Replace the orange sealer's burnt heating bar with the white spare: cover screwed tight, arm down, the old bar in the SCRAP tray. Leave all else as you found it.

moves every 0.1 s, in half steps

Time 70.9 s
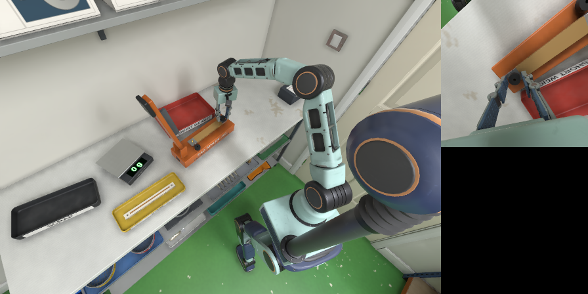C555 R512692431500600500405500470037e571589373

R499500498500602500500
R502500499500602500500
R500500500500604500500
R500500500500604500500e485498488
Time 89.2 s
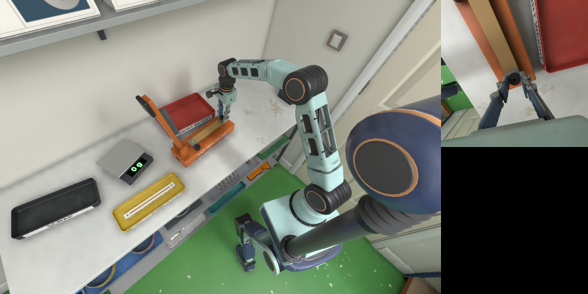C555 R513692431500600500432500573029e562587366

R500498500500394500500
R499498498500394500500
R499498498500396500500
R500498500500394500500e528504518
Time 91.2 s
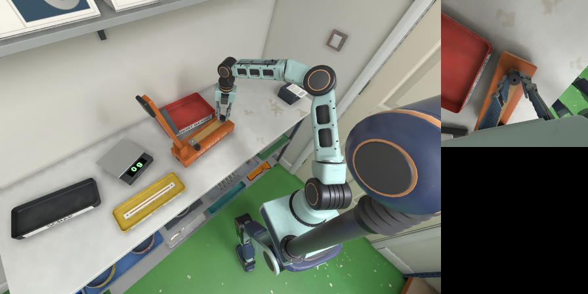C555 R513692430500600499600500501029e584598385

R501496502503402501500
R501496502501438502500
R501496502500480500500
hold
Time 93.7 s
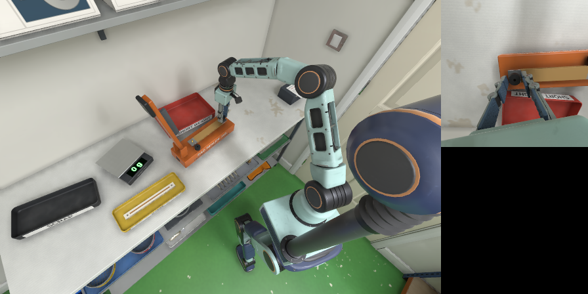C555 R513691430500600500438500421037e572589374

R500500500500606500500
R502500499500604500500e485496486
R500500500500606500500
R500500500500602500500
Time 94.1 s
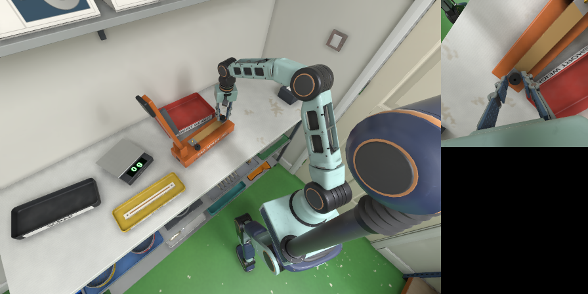C555 R513691431500600500402500478037e568588370

R499500498498604501500
R500500500498606501500
R501500502500604500500
R500500500500604500500
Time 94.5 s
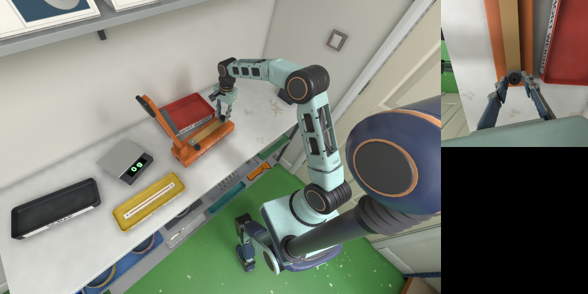C555 R513691430500600500422500563037e564587367

R499500498500604500500
R500500500500604500500
R500500500500604500500
R500500500500604500500
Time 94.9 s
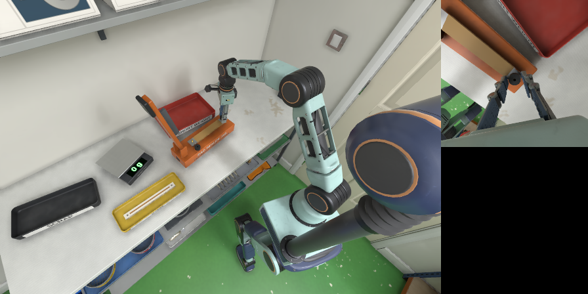C555 R513691430500600500491500600037e559587363

R500500500500604500500e484500491
R500502500498604501500
R503502501498604501500
R500500500500598500500
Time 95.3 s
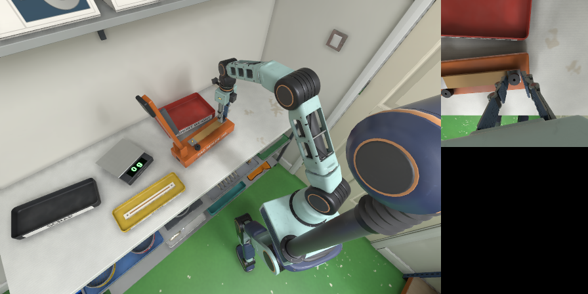C555 R513691431499600499557501582037e555587361

R500500500499558498500
R500500500499520498500
hold
hold
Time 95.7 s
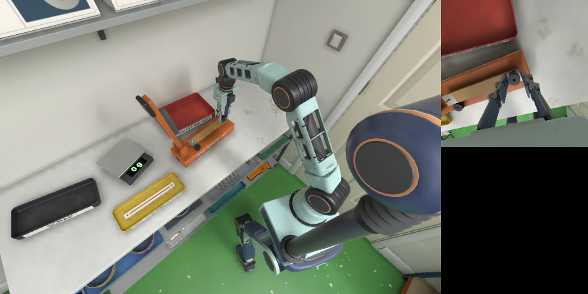C555 R513691431500600500576500565037e553588360

R500500500500488500489
R500500500500470500500
R500500500500440500500
R500500500500412500500
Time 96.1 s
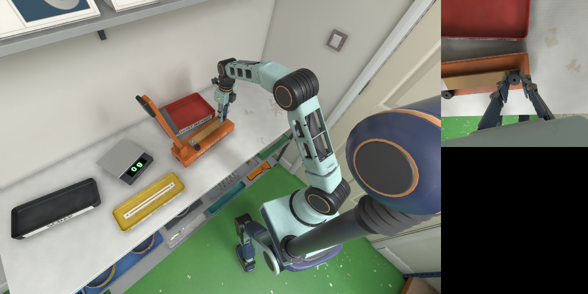C555 R512691430500600500551500586029e554587361

R502500499501400502500
R502500499501398502500
R500500500500396500500
R500500500500396500500
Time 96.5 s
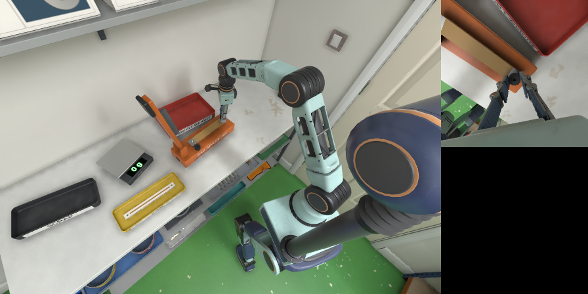C555 R512691430500600500476500597029e559587363

R500500500500396500500
R500500500500396500500
R500500500500398500500e527500516
R500500500500394500500
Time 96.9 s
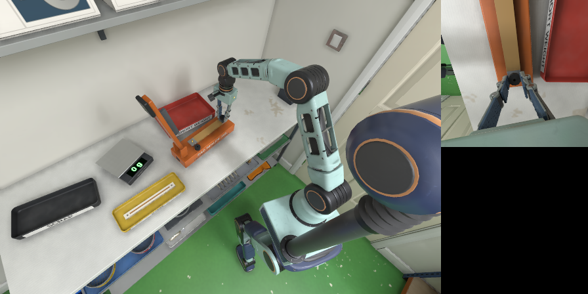C555 R513691430500600500419500559029e563587367

R500500500500396500500
R500500500500398500500
R500500500500398500500
R500500500500394500500
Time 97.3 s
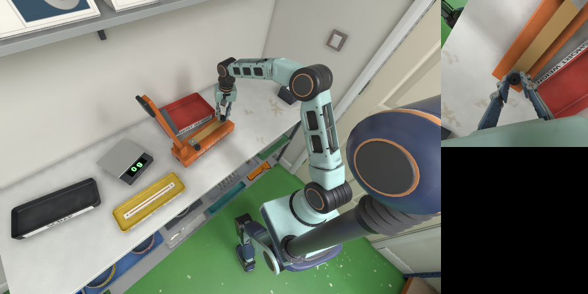C555 R513691430500600500403500475029e567588370

R500500500500396500500
R500500500500404500500
R500500500500440500500
R500500500
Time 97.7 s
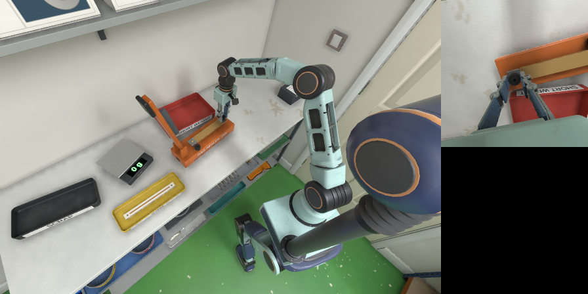C555 R513691430500600500431500428029e571589373

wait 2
R500498500
hold
R500498500
R500498500
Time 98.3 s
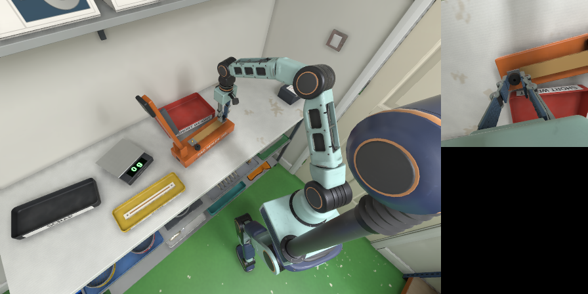C555 R513691430500600500431500428029e571589373

hold
R500496500
R500494500
R500492500
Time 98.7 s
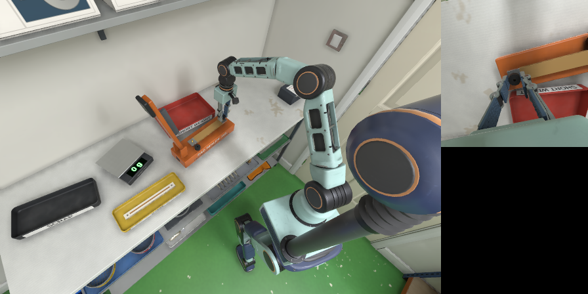C555 R513690430500600500431500428029e571588372

R500490500
R500488500
R500488500
R500490500
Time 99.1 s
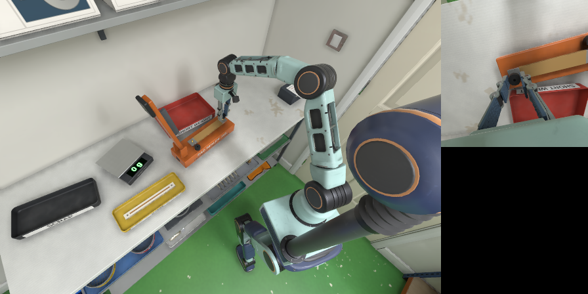C555 R513688430500600500431500428029e571588372

R500492500
hold
hold
hold
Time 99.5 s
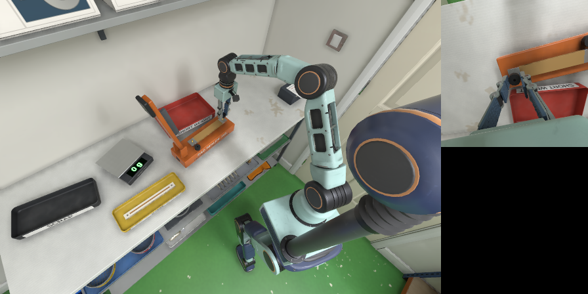C555 R513687430500600500431500428029e571587371

R509500490
R520500480
R529502473e526478482
R528506471
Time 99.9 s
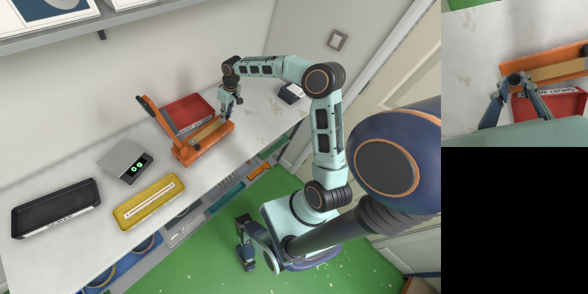C555 R516687427500600500431500428029e575584369

R520516480
R511528488
R505540496
R500542500
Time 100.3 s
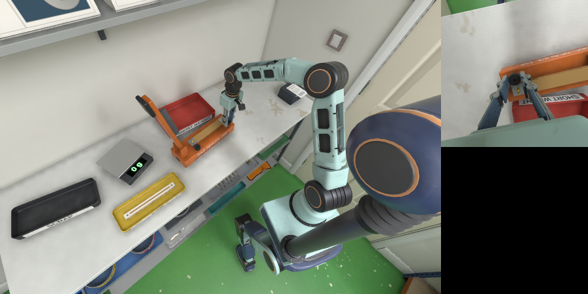C555 R519694424500600499431500428029e576583368

R500532500
R500520500
R500510500
hold
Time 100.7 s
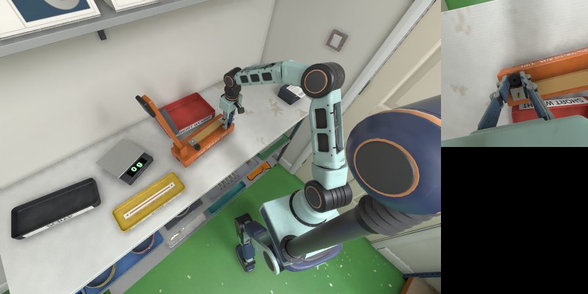C555 R519698424500600500431500428029e575585370

hold
R500500500500498500515
hold
hold
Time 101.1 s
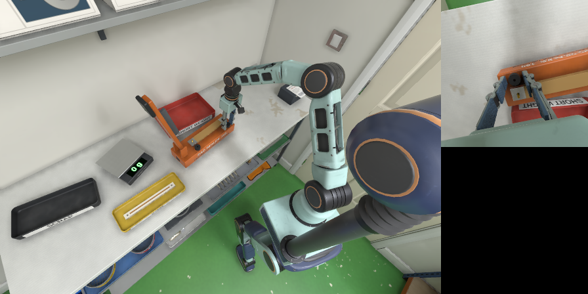C555 R519698424500600500431500427044e575585370

hold
hold
hold
R500484500
R500466500
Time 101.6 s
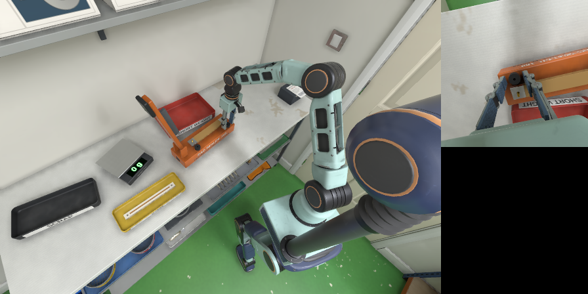C555 R519695424500600500431500427044e575585370

R500450500
R500442500500502500500
R499448498497510499500
R496462499492520496500
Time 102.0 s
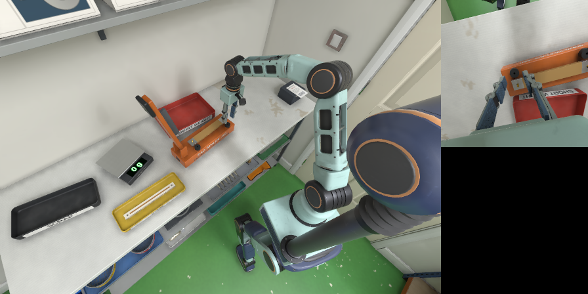C555 R519684424501600498428499431044e577581366

R490480501483536493500
R487494500478550491500
R483498500473562490500
R481496500471568489500
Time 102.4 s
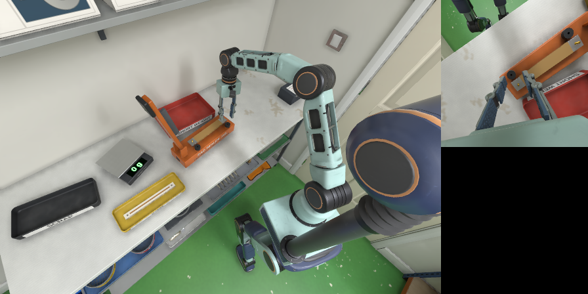C555 R517682424504599483409496459044e571588372

R481496500468570492500
R480496498469570496500
R481494500468568501500
R481494500470564506500
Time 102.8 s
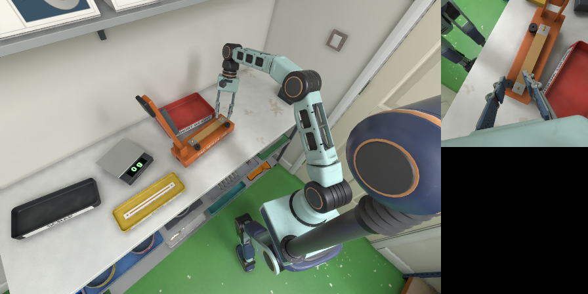C555 R512680424490591459402497517044e568599381

R481496500474560509500e537512521
R483496500476558511500
R484496502476554511500
R485496501478550510500
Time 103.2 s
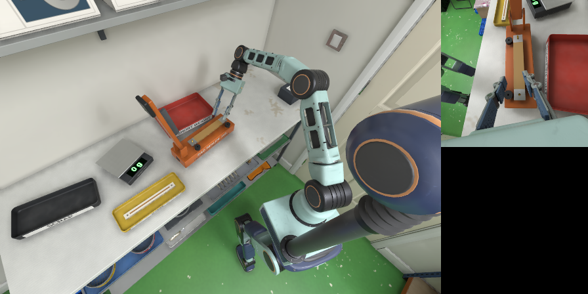C555 R508680424468582453415497553044e576600384

R490496501486536507500
R494496500491522503500
R496498499494512502500
hold
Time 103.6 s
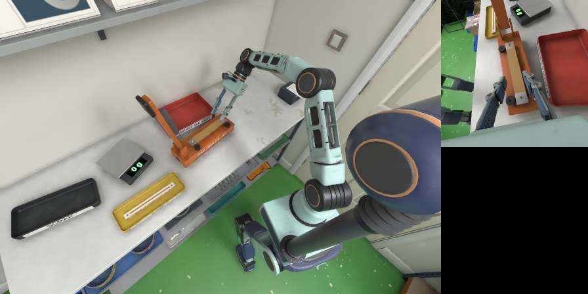C555 R506679424455576453428500569044e579598383

R501500502
hold
R497504499500500500510
R494512494
R486524486
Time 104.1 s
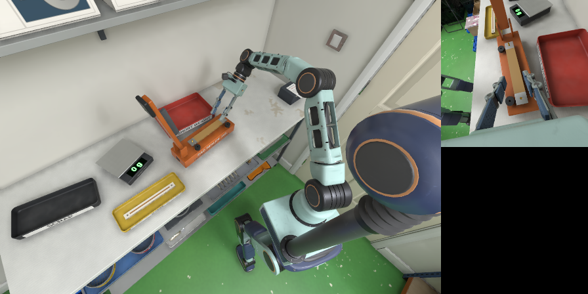C555 R506680423455576454428500569050e579598383

R477538476
R469548473
R469548473
R474540475
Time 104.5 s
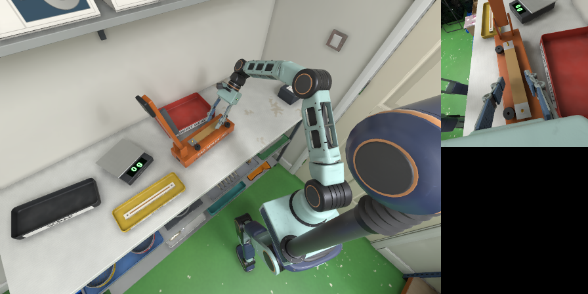C555 R501689418455576453428500569054e577599384

R481530483
R487520488
R494510494
hold
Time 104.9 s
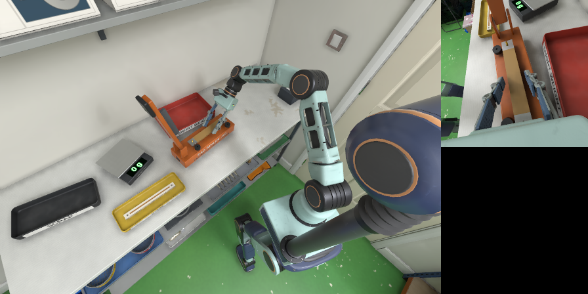C555 R497694415455576454428500569054e575600384

hold
R500500500500500500474
hold
hold
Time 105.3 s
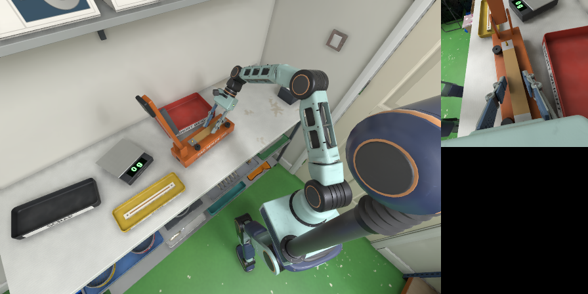C555 R497695415455576454428500569038e575600384

hold
hold
hold
R500498500
R500488500
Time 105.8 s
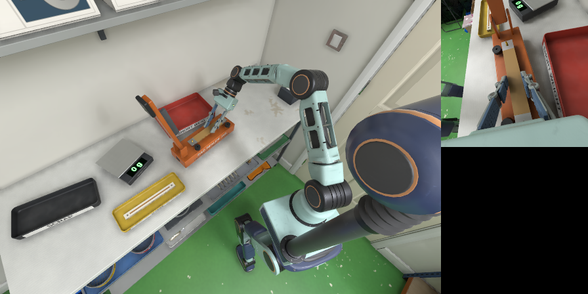C555 R497694415455577453428500569035e575600384

R500476500
R500468500
R500466500
R500470500
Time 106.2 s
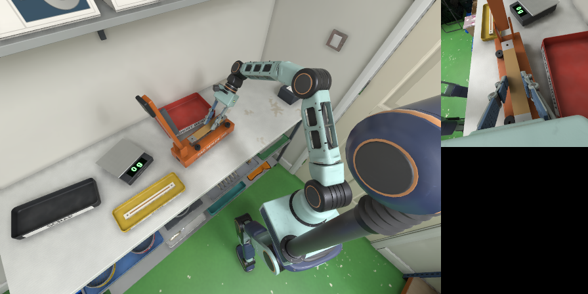C555 R497688415455577454428500569035e576598382

R500474500
R500486500
hold
hold
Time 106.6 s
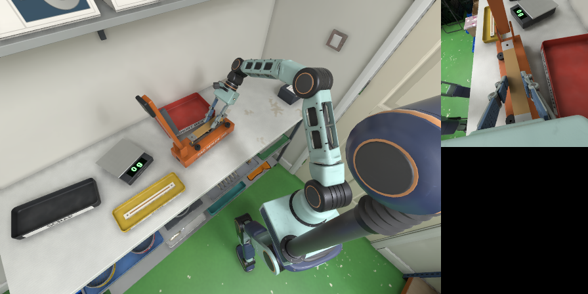C555 R497685415455577454428500569035e576596381

R506486492
R512472481
R523460464
R531454449500502500500
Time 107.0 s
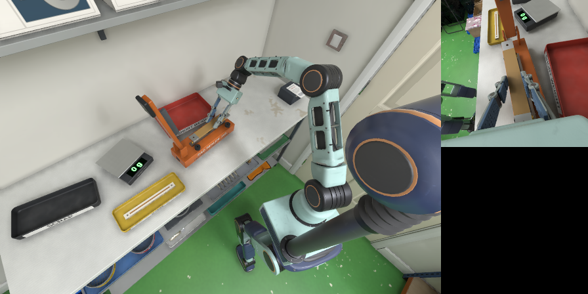C555 R501679409455577454428500570035e578591377

R540458433
R547472422499504498500
R542490415497506499500
R531504413498510501500
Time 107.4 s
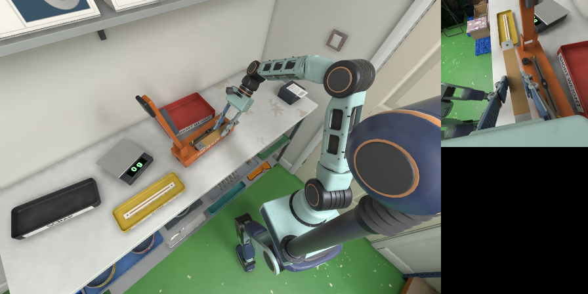C555 R510674392452576456432499573035e586577362

R515514423498510501500
R499522437499512498500
R488542455499510498500
R487562464498508501500
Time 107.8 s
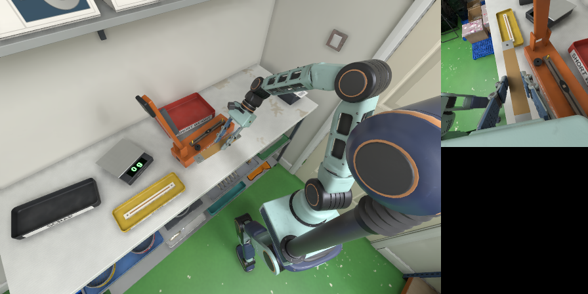C555 R510681379449576460438500579035e587571352

R491582474498506501500
R493592481500504500500e498530554
R495594485
R497590491500502500500
